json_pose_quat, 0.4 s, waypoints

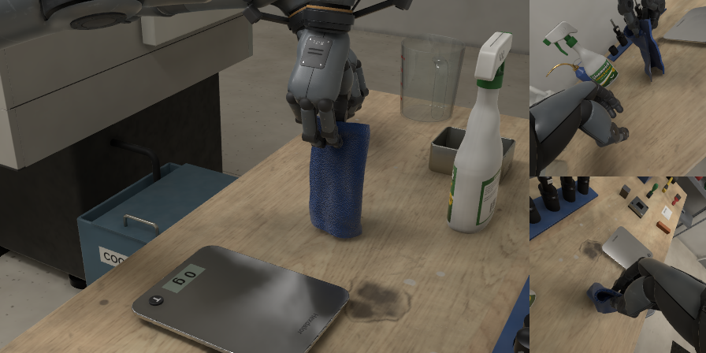R 616 -229 156, 26 26 -93, -65 -67 -37, 3, tips 17 39 122, 24 58 124, 6 57 123, -14 43 57. L 669 -34 106, -3 2 -100, -57 82 3, 30, tips 17 -23 124, 26 -70 125, 6 -70 125, -15 -70 121. Camera 323 -1056 536, 21 87 -45, 97 -24 -1
{"right": {"position": [0.616, -0.229, 0.156], "rotation": [0.173, -0.910, 0.370, -0.075], "gripper": 0.003, "thumb": [0.017, 0.039, 0.122], "index": [0.024, 0.058, 0.124], "middle": [0.006, 0.057, 0.123], "ring": [-0.014, 0.043, 0.057]}, "left": {"position": [0.669, -0.034, 0.106], "rotation": [0.011, 0.299, -0.954, -0.012], "gripper": 0.030, "thumb": [0.017, -0.023, 0.124], "index": [0.026, -0.070, 0.125], "middle": [0.006, -0.070, 0.125], "ring": [-0.015, -0.070, 0.121]}}

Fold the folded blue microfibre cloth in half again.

{"right": {"position": [0.631, -0.212, 0.179], "rotation": [0.179, -0.916, 0.353, -0.072], "gripper": 0.000, "thumb": [0.018, 0.050, 0.118], "index": [0.024, 0.052, 0.122], "middle": [0.006, 0.053, 0.121], "ring": [-0.013, 0.043, 0.057]}, "left": {"thumb": [0.017, -0.024, 0.123], "ring": [-0.014, -0.070, 0.121]}}
